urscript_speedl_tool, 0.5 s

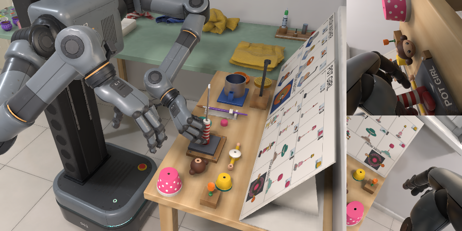R -93 442 532, 0 100 0, 89 0 -47, 96, tips 17 -13 122, 29 106 123, 6 107 125, -18 107 121. L 77 622 731, 83 56 -2, 3 -1 100, 20, tips 17 -21 124, 26 -71 125, 6 -44 75, -13 -41 66. Base. Camera 680, -2 60 80, 100 3 0

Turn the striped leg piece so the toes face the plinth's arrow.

speedl(in_tool([0.000, 0.000, 0.000, 0.00, 0.00, 0.00]), a=5) # right
rq_move(0) # right
set_thumb([0.000, 0.000, 0.000]) # right
set_index([0.000, 0.000, 0.000]) # right
set_middle([0.000, 0.000, 0.000]) # right
set_ring([0.000, 0.000, 0.000]) # right
speedl(in_tool([0.001, 0.002, -0.001, 0.13, 0.01, 0.09]), a=5) # left
rq_move(237) # left
set_thumb([0.000, -0.013, 0.000]) # left
set_index([-0.002, 0.016, 0.000]) # left
set_middle([0.000, 0.000, 0.000]) # left
set_ring([0.000, 0.000, 0.000]) # left
set_base([0.000, 0.000, 0.000])
